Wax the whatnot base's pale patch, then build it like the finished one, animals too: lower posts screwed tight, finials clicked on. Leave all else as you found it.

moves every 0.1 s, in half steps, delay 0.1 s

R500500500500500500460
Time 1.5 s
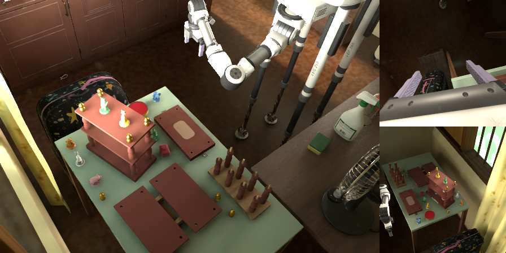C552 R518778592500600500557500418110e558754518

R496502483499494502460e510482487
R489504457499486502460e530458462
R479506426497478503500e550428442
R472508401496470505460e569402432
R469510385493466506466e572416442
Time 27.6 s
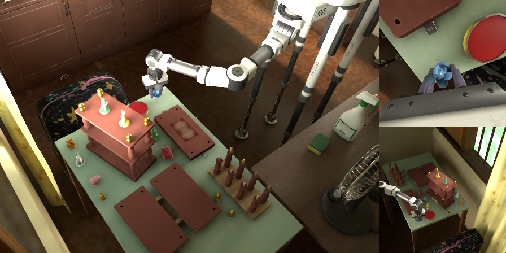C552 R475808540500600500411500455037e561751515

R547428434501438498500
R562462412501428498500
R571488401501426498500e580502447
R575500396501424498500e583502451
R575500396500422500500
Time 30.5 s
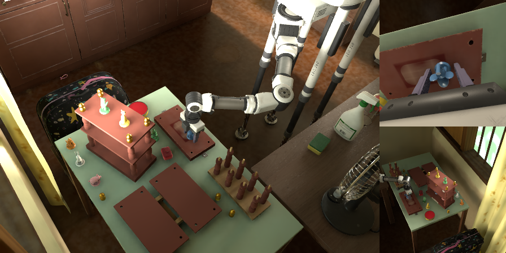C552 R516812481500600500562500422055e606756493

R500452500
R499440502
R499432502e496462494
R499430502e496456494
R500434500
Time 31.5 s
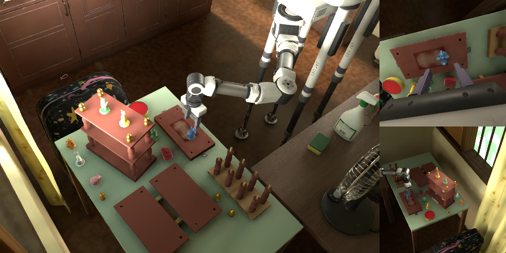C552 R516787481500600500562500422055e605744492

hold
R500500500
R500490500e500490500
R500474500e500472500
R500458500e500458500
R500450500e500454500
R500450500e500456500
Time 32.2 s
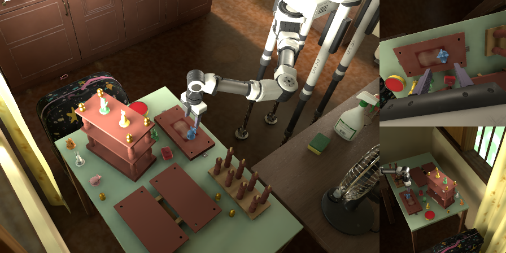C552 R516782481500600500562500422055e605739492

R500454500e500456500
R500464500e502460501
R500480500e502476501
Re500490500
hold
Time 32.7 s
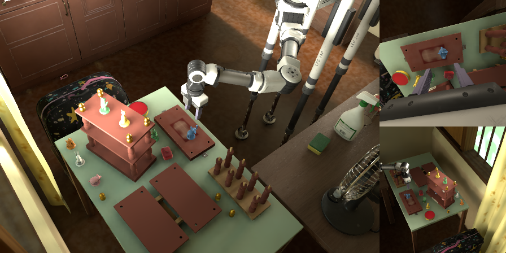C552 R516771481500600500562500422055e605728492

hold
hold
hold
B503499502
B511498507
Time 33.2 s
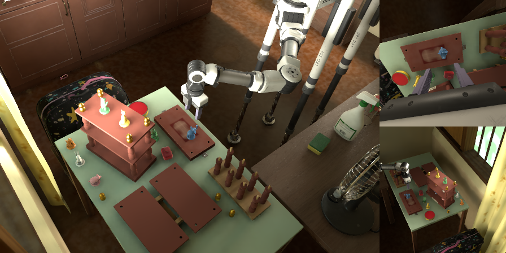C552 R516771481500600500562500422055e605728492

R500502500 B521497514
B531495521
B540494527
B548493532
B555492536
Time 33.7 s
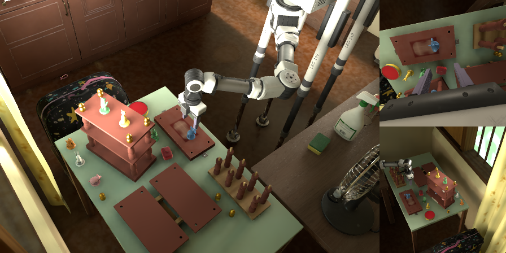C552 R513771467500600500567500426055e601728482

B560492540
B564491543
B567491545
B569491546
B569491546
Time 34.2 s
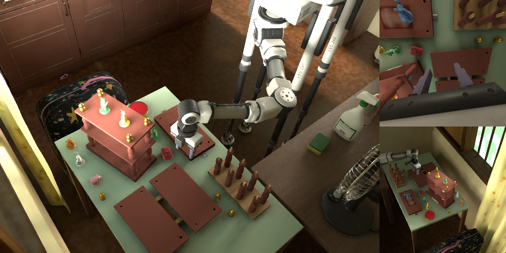C552 R508771429500600500577500436055e593728458

B568491545
B564491544
B560492541
B554493536
B547493531
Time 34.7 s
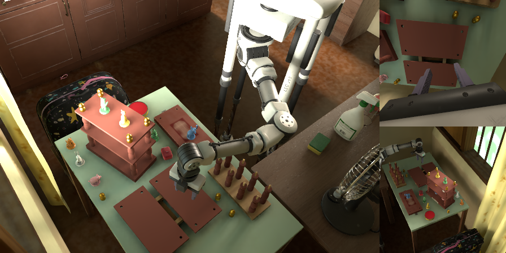C552 R510772387500600500587500450055e589728429

B538494526
B529495520
B520497513
B510498507
hold
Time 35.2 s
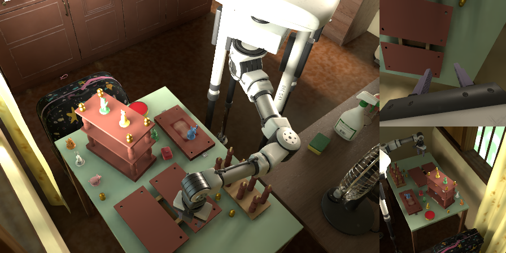C552 R514772365500600500591500458055e589728414

hold
hold
hold
hold
hold
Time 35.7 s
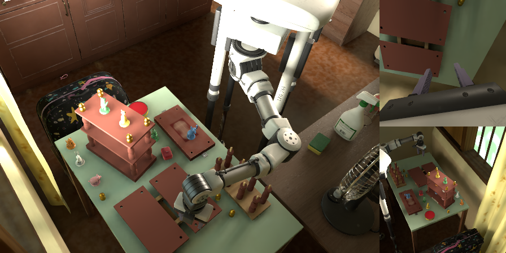C552 R514772364500600500591500458055e589728414

R499494502
R492474505500496500500e496480499
R480446514503494499500e488446493
R460420525505488498500
R440410539505482498500e454418491
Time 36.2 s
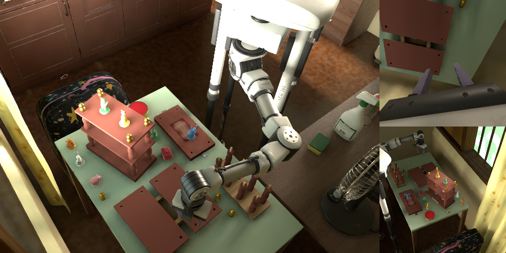C552 R512766365500600500592500460055e588723413

R418422550507478498500e444412495
R406446560507476498500e432428497
R396474565509474499500e422466496
R390488567509474499500e416484495
R390500569509474499500e413496498
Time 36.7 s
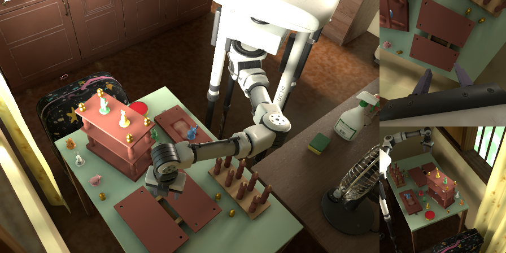C552 R490749379501600506598500480055e571705411

R390500567509472499500e413502503
R390498567509472499500e409502508
R389500566508474501500e410502512
R390506569508474501500e410504517
R392514568508472501500e415510521
